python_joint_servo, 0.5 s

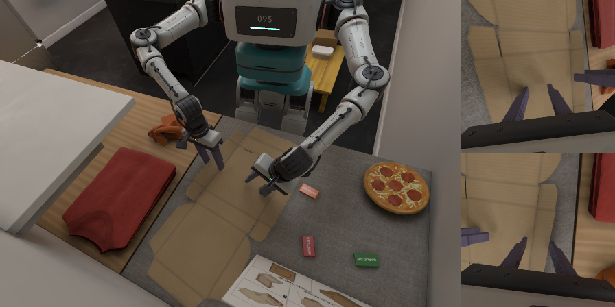R joints 92 24 -103 79 97 -71 69, 532 -91 36, 3 12 -99, -26 -96 -13, 59. L joints 81 21 -91 52 114 -75 11, 572 77 28, -12 -46 -88, -22 -85 47, 50. Torso joints 339. Base. Camera 948 205 770, -52 -28 -81, -32 94 -11
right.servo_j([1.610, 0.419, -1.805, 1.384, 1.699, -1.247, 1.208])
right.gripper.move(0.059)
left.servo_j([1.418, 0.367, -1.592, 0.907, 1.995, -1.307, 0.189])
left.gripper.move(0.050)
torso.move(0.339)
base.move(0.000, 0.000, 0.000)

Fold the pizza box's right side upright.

right.servo_j([1.552, 0.427, -1.718, 1.375, 1.757, -1.036, 1.153])
right.gripper.move(0.052)
left.servo_j([1.379, 0.350, -1.580, 0.855, 2.012, -1.298, 0.132])
left.gripper.move(0.052)
torso.move(0.332)
base.move(0.000, 0.001, 0.002)
